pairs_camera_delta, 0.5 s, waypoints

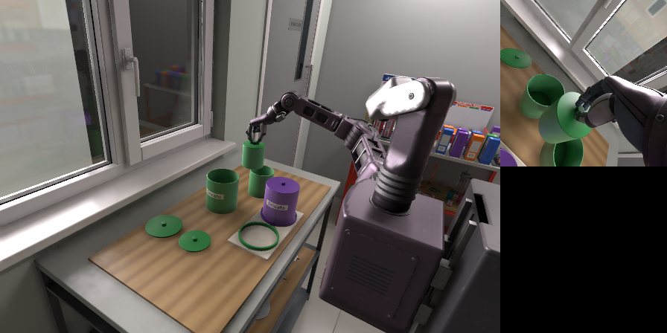R 18 -95 1092, -16 88 45, -93 -29 23, 8, tips 12 29 104, 20 48 106, 5 51 105, -9 35 47, -18 35 43. Base. Camera 667, 9 -90 -43

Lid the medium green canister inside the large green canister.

position x=+42 y=-1 z=+93 rotation rx=+0.1 ry=+5.4 rz=+2.4 grip=-8 thumb thumb_x=+2 thumb_y=+12 thumb_z=-4 index index_x=-1 index_y=-6 index_z=-2 middle middle_x=+0 middle_y=-6 middle_z=-2 ring ring_x=+0 ring_y=+0 ring_z=+0 little little_x=+0 little_y=+0 little_z=+0 | base forward=+0 left=+0 turn_left=+0.0
